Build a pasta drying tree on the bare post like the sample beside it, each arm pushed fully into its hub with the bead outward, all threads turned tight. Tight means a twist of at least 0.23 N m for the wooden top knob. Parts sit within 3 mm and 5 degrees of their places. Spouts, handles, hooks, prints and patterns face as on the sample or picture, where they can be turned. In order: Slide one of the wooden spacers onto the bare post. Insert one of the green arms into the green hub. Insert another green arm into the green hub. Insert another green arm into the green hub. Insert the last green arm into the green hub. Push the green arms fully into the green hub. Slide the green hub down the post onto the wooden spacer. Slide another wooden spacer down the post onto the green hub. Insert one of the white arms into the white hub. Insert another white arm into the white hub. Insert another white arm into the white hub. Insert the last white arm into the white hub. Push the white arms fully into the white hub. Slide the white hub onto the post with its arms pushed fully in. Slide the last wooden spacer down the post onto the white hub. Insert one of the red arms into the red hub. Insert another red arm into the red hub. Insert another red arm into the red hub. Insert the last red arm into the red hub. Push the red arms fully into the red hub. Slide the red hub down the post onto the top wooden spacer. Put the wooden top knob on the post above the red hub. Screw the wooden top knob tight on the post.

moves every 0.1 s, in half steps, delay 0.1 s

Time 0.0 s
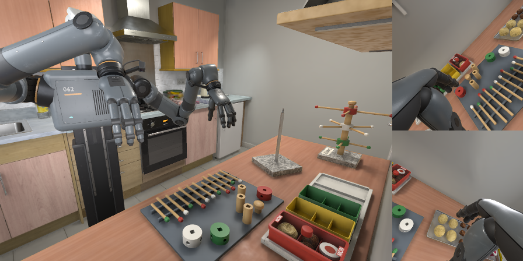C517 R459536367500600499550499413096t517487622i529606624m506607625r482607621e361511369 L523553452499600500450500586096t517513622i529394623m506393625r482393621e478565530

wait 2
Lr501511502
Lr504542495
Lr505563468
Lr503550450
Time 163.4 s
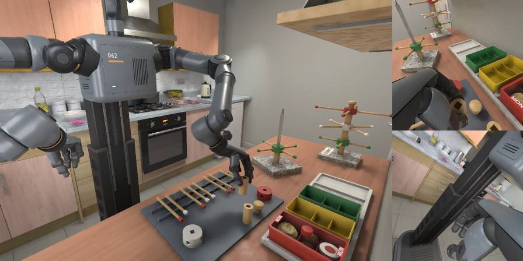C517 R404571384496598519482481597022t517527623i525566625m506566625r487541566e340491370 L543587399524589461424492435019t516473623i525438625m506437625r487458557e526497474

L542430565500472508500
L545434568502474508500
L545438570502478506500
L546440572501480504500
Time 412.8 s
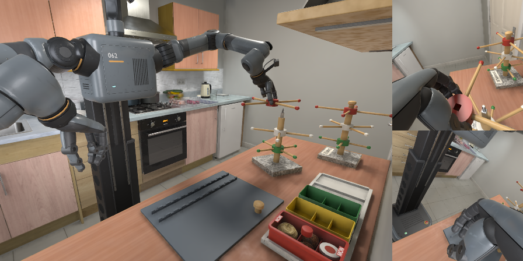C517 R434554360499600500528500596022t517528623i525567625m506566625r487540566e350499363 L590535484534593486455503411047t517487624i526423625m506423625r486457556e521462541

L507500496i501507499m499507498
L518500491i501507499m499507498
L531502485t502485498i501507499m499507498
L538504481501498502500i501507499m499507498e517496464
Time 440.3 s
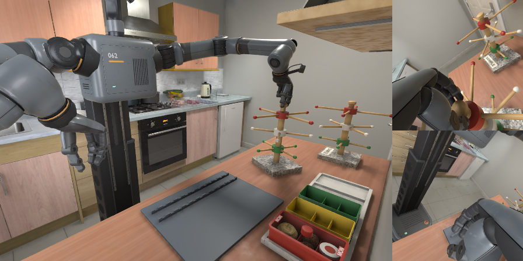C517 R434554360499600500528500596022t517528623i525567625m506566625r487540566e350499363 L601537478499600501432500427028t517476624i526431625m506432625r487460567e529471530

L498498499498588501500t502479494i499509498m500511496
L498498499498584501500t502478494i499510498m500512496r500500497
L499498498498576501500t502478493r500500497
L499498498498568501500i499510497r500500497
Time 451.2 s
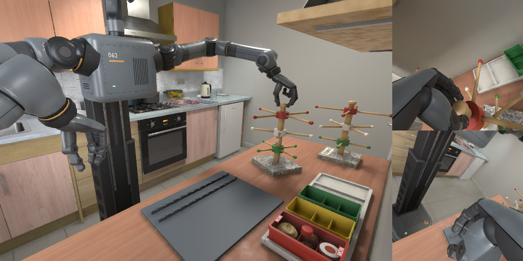C517 R434554360499600500528500596022t517528623i525567625m506566625r487540566e350499363 L601538478501600502411500546025t517475623i525433624m506433625r486457556e518470549

Lt500495499i500502499m500503499
L498498499500498500500t500501500i500499500m500499500
L499498498500496500500t500501500i500499500m500499500
L499500498500492500500t500502500i500498500m500498500
L498500499500484500500t500502500i500498500m500498500
L498500501500474500500t500505500i501494501m500493500r500501502
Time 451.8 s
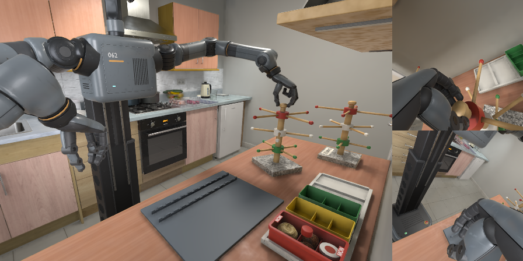C517 R434554360499600500529500596022t517528623i525567625m506566625r487540566e350499363 L601537478501600502409500541030t517477624i526431624m506431625r486457556e518470549

L500500500500464500500t500506500i501494500m500491499r500501505
L500500500500454500500t500504500m500494499r500501505
L502500499501446498500m500498500r500501505
L502500499501442498500i500499500m500501500r500501505
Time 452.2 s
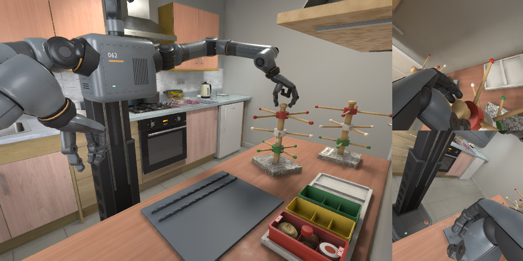C517 R434554360499600500529500596022t517528623i525567625m506566625r487540566e350499363 L601538478500600502402500518042t517482624i526425624m506423624r487458560e519470547

L502500499500434500500r500501504
L502500499500426500500r500501503
L502500501501416498500
L502500501501412498500
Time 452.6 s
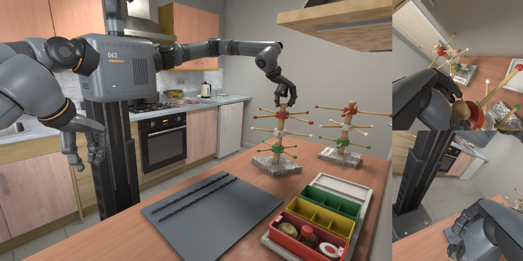C517 R434554360499600500528500596022t517528623i525567625m506566625r487540566e350499363 L601537478500600502405501470042t517483624i526424624m506423624r487459566e524472540

L500502500500416500500
L500502500500428500500
L500500500502450499500
L498500501502470499500
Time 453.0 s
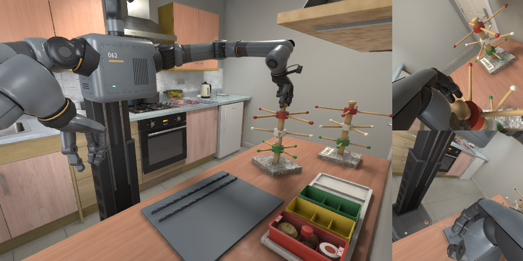C517 R434554360499600500528500596022t517528623i525567625m506566625r487540566e350499363 L601537478501600502443502418042t517483624i526424624m506423624r487460566e531477525

L499500502500486500500
hold
hold
L500500500500500500500
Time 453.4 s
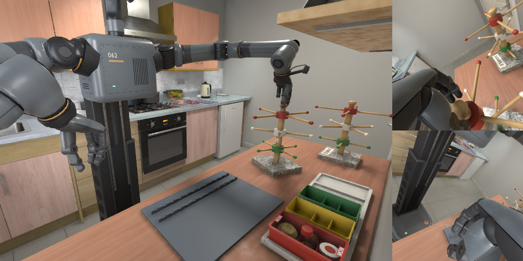C517 R434554360499600500528500596022t517528623i525567625m506566625r487540566e350499363 L601537478501600502451502413042t517483624i526424624m506423624r487460566e532477523

Lt500497500i500502500m500503500
Lt500495500i500504500m500505500
L499498498500502500500t500495500i500504500m500505500
Lt500495500i500504500m500505500
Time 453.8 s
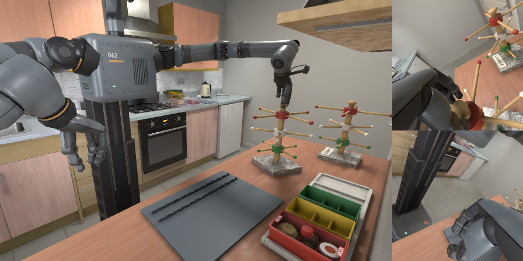C517 R434554360499600500528500596022t517528623i525567625m506566625r487540566e350499363 L601537478501600502451502413036t517480624i526427624m506427624r487460566e532477523

Lt500496500i500504500m500505500
Lt500496500i500504500m500505500
L500500500500502500500t500496500i500504500m500499500
L500500500500516500500t500501500i500504500m500499500
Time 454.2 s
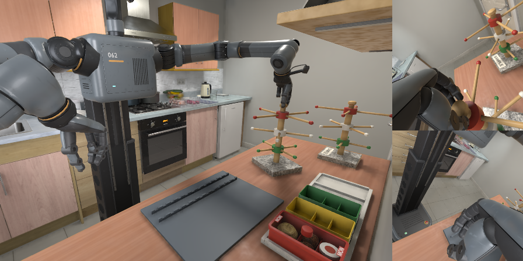C517 R434554360499600500528500596022t517528623i525567625m506566625r487540566e350499363 L601537478501600502450502414028t517476624i525432625m506431625r487460566e532477523

L498500501501536502500t501492498i500503499m500505498
L498500501501562502500t501485496i500506498m500509497r500500497
L498500501501584502500
L496500501499592502500t501484496i500506499m500509498r500500497
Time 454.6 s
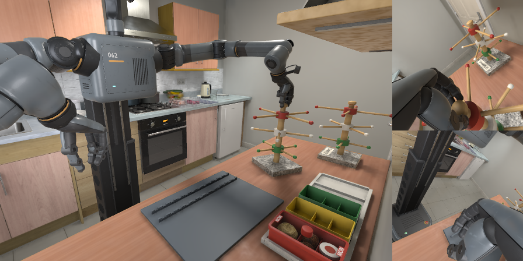C517 R434554360499600500528500596022t517528623i525567625m506566625r487540566e350499363 L601537478500600503424502435025t517474623i525433624m506432624r487460565e530475529

L496500501499590502500t501482495i499507498m500509497r500500497
L498500501500580500500t502480494i499509498m500511497
L498500501500572500500t502478493i499510497m500512496r500500497
L498500501501564502500r500500497
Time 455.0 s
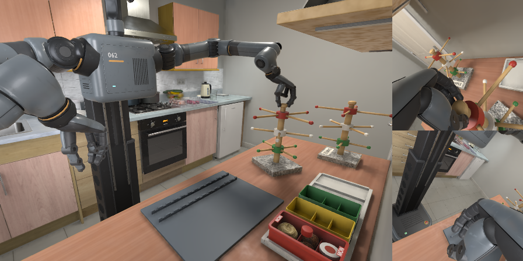C517 R434554360499600500528500596022t517528623i525567625m506566625r487540566e350499363 L601538478501600503400501493024t517473623i525433624m506432625r487460561e523472543

L500500500499558502500
L500500500498550501500r500499498
L500498500498544501500t501481494i499508498m500510496r500499498
L500498500500532500500t501483495i499507498m500509497
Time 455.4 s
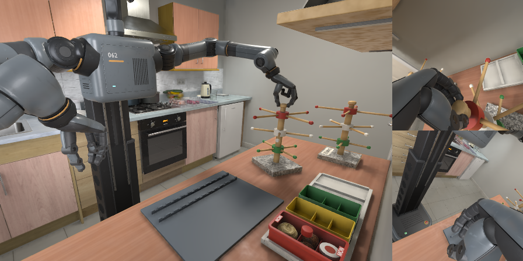C517 R434554360499600500528500596022t517528623i525567625m506566625r487540566e350499363 L601538478501600503406500534024t517473623i525433624m506432625r487459558e519471549

L500500500500520500500t501485496i500506499m500508497r500499499
L500500500500510500500
Lr500499499
hold
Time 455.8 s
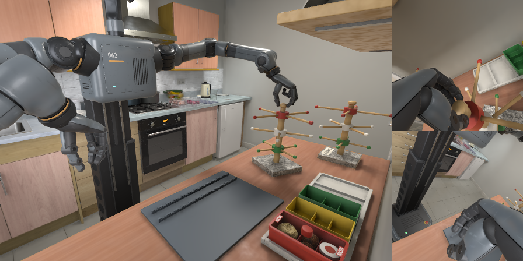C517 R434554360499600500528500596022t517528623i525567625m506566625r487540566e350499363 L601538478502600503411500546025t517474623i525433624m506432624r487458557e518471550

hold
Lt500492498i500503499m500504499
Lt500499500i500499500m500500501
L499498498500496500500t500501500m500499500
L499500498500492500500t500501500i500498500m500498500
L499500498500484500500t500502500i500498500m500498499
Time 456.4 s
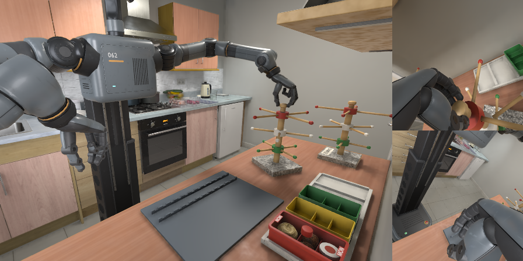C517 R434554360499600500528500596022t517528623i525567625m506566625r487540566e350499363 L601537478502600503410500544029t517476624i525431624m506430625r486457556e518471550

L500500500500474500500t500502500i500497500m500497500
L500500500500462500500t500507500i501494500m500494500r500501504
L500500500500454500500t500506500r500503506
L502500499500448500500i500496500r500502508
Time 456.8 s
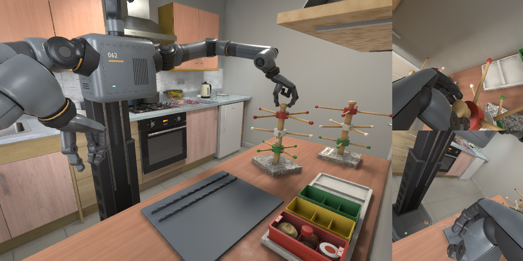C517 R434554360499600500528500596022t517528623i525567625m506566625r487540566e350499363 L601537478501600502403500523037t517480624i526427624m506426625r487458558e519471549

L502500499499442498500
L502500499499434498500r500500504
L502500499499426498500
L502500499501416498500r500500502
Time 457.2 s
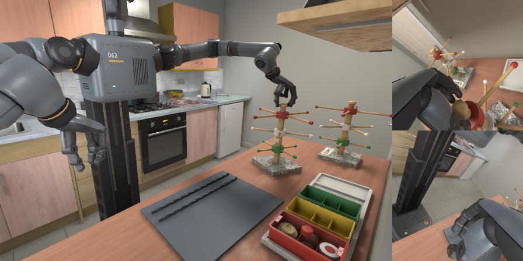C517 R434554360499600500528500596022t517528623i525567625m506566625r487540566e350499363 L601538478501600502404502471042t517483624i526424624m506424625r487460566e524473541

L500500500502410499500
L500500500500416500500
L500502500500428500500
L500502500500450500500
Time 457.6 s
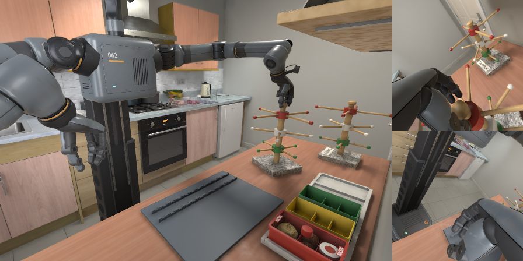C517 R434554360499600500528500596022t517528623i525567625m506566625r487540566e350499363 L601538478501600502438502421042t517483624i526424624m506424625r487460567e531478527

L501500502502470499500
L499500502502486499500
L498500501500496500500
hold
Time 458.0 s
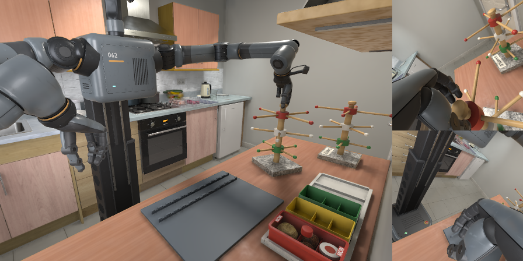C517 R434554360499600500528500596022t517528623i525567625m506566625r487540566e350499363 L601538478501600503450503413042t517483624i526424624m506424625r487460567e532479523

hold
Lt500497500i500502500m500503500
L501500502t500495500i500504500m500505500
L501498502500502500500t500495500m500505500
Lt500495500i500504500m500505500
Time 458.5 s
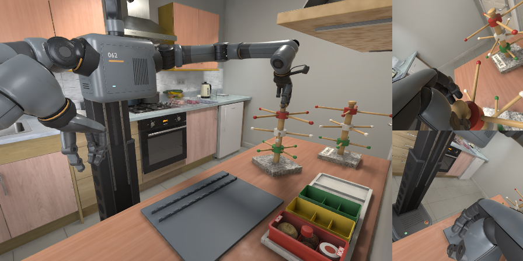C517 R434554360499600500528500596022t517528623i525567625m506566625r487540566e350499363 L601537478501600503450503414035t517479624i526427624m506428625r487460567e532479524

Lt500496500i500504500m500505500
Lt500496500i500504500m500505500
L500500500500502500500t499500500i500504500m500506500
L500500500500516500500t500501500i500504501m500500499
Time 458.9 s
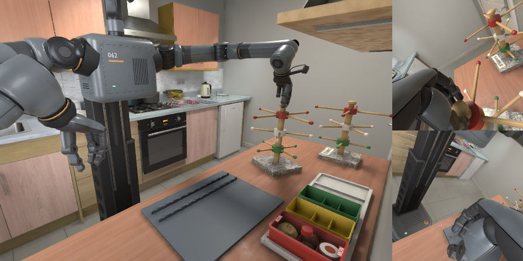C517 R434554360499600500528500596022t517528623i525567625m506566625r487540566e350499363 L601537478501600503449503414028t517476624i525432624m506432625r487460567e532479524

L500500500500536500500t500498499i500499500m500502499
L498502499501562502500t501489498i500503499m500506498r500500499
L498500499501584502500t501482496i500506498m500509497r500500497
L498500499501592502500t501485496
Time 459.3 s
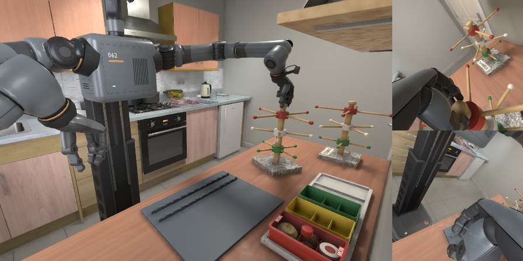C517 R434554360499600500528500596022t517528623i525567625m506566625r487540566e350499363 L601537478501600503418502443025t517475623i525433624m506433625r487460566e528476534

L498500501501590502500t501483496i500506498m500509497r500500497
L498500501499580502500t501482495i499508498m500510497r500500497
L498500501499572502500t501479494i499509498m500511496r500500497
L498500501501564502500t501477493i499510497m500512495r500500497
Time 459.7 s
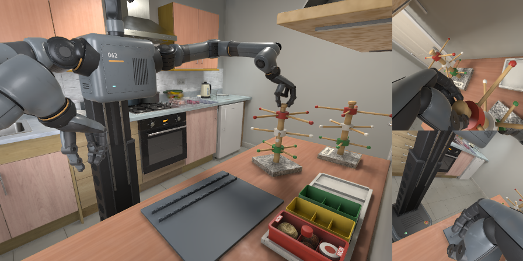C517 R434554360499600500528500596022t517528623i525567625m506566625r487540566e350499363 L601538478501600503400501501024t518474623i525433624m506433625r487460562e521472546

L498500501501558502500r500500497
L500500500499550502500
L500500500498544501500r500499498
L500500500500532500500t501480494i499508498m500511496r500499498
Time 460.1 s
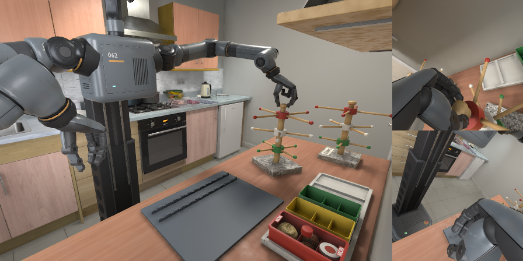C517 R434554360499600500528500596022t517528623i525567625m506566625r487540566e350499363 L601538478501600503406500535024t517474623i525434624m506433624r487460559e519472549

L500498500500520500500t501484496i500506499m500509498
L500500500500510500500r500499499
Lm500509497
Lr500498499
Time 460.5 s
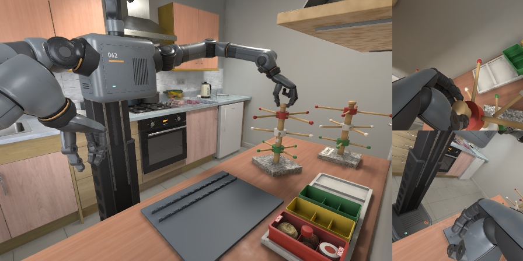C517 R434554360499600500528500596022t517528623i525567625m506566625r487540566e350499363 L601538478502600503412500548025t517474624i525433624m506433625r487458557e518472550

hold
Lt501488497i500505499m500507498
Lt500496499i500502499m500502499r500501500
L500500500501498502500t500501500i500499500m500499500r500501501
L500500500500496500500t500501500i500498500m500499500
L500500500500492500500t500501500i500498500m500498500
L500500500500482500500t500502500i500497500m500498500
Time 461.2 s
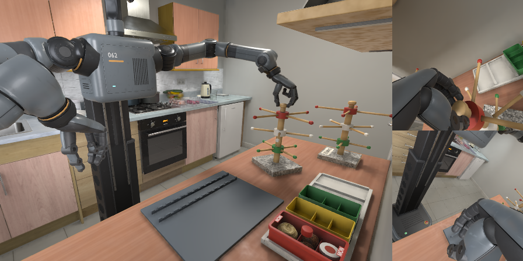C517 R434554360499600500528500596022t517528623i525567625m506566625r487540566e350499363 L601538478502600503411500545028t517476624i525432624m506431625r487458557e518472550

L499500498500474500500t500505500i501495500m500494500r500501501
L499500498500464500500t500507500i501494500m500493500r500501505
L500500500499456498500t500505500r500502506
L500500500499448498500r500501506
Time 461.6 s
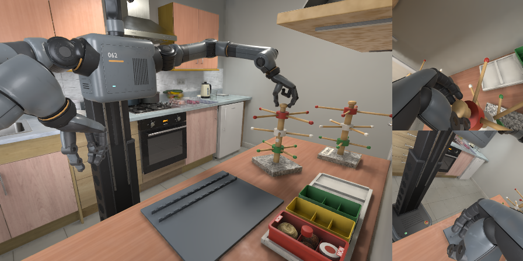C517 R434554360499600500528500596022t517528623i525567625m506566625r487540566e350499363 L601538478501600503404500528038t517481624i526427624m506426625r487459559e519472549

L502498499499440498500i500499500r500501505
L502498499499432498500
L502500499499426498500r500500502
L502502499499418498500m500501500
